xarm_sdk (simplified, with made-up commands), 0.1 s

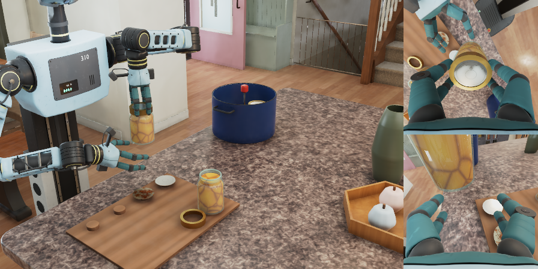R 396 -17 120, 12 93 -35, 98 -16 -9, 92, tips 18 -54 131, 19 54 131, -19 54 131, -19 -55 131. L 379 46 262, 0 0 -100, -82 57 0, 58, tips 19 37 131, 19 -38 131, -19 -37 131, -19 36 131. Base. Camera 1426 -877 808, -59 69 -42, 76 64 -2
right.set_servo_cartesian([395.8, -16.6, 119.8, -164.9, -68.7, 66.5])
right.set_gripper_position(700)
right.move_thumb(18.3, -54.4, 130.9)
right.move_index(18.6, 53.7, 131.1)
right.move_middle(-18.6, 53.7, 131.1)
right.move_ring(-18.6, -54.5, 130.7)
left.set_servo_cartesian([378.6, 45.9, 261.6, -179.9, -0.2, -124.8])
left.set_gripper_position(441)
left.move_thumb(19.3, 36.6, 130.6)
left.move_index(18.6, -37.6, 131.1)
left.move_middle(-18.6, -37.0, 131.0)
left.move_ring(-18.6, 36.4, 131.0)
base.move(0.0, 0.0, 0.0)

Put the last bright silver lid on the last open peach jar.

right.set_servo_cartesian([421.7, 1.7, 110.4, -164.5, -54.5, 55.8])
right.set_gripper_position(702)
right.move_thumb(18.3, -54.2, 130.9)
right.move_index(18.6, 54.9, 130.9)
right.move_middle(-18.6, 53.9, 131.0)
right.move_ring(-18.6, -54.7, 130.9)
left.set_servo_cartesian([379.5, 87.4, 322.4, -180.0, -0.2, -113.2])
left.set_gripper_position(329)
left.move_thumb(18.5, 13.4, 125.8)
left.move_index(19.6, 0.4, 120.1)
left.move_middle(-17.6, -0.1, 120.0)
left.move_ring(-17.6, -0.6, 120.0)
